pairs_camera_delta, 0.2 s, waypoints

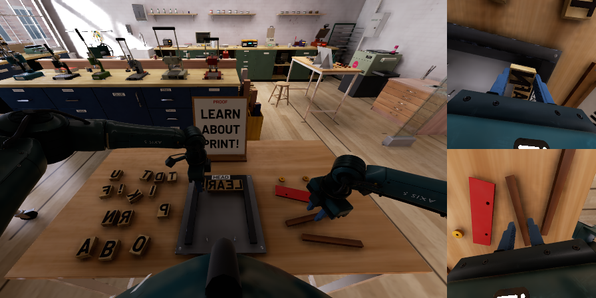R 304 212 497, 0 77 64, 21 63 -75, 27. L -88 131 574, 0 77 64, -1 -64 77, 48. Base. Head 0 40. Camera 535, 0 -77 -64

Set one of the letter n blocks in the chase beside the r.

R: position x=+0 y=+0 z=+0 rotation rx=-0.6 ry=-0.6 rz=-0.1 | L: position x=+2 y=+11 z=+9 grip=-5 | base forward=+0 left=+0 turn_left=+0.0 | head pan=-0.3 tilt=+0.0
